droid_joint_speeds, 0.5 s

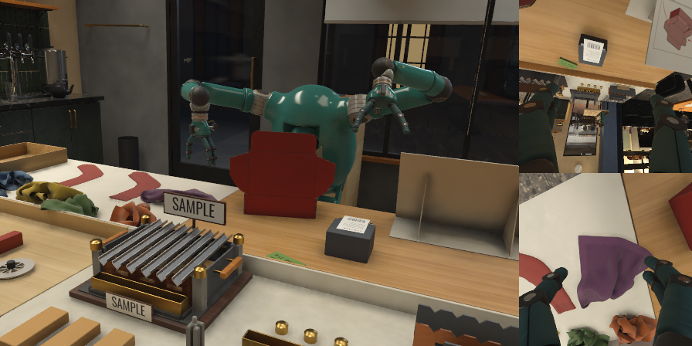R joints 111 70 -77 90 100 -90 -30, 557 -253 150, 0 0 -100, 26 97 0, 110, tips 0 -64 146, 12 63 147, -12 63 147. L joints 144 104 -97 114 80 -76 -34, 551 399 335, 65 17 -74, -25 97 0, 126, tips 0 75 146, 12 -74 146, -12 -74 146. Torso joints 402. Base. Camera 1872 611 530, -87 -41 -26, -43 90 4

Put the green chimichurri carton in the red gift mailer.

[0.00, 0.00, 0.00, 0.00, 0.00, 0.00, 0.00, 0.12, 0.000, 0.000, 0.000, 0.000, 0.000, 0.000, 0.000, 0.000, 0.000, 0.00, 0.00, 0.00, 0.00, 0.00, 0.00, 0.01, 0.00, 0.000, 0.000, 0.000, 0.000, 0.000, 0.000, 0.000, 0.000, 0.000, 0.000, 0.080, 0.160, -0.471]
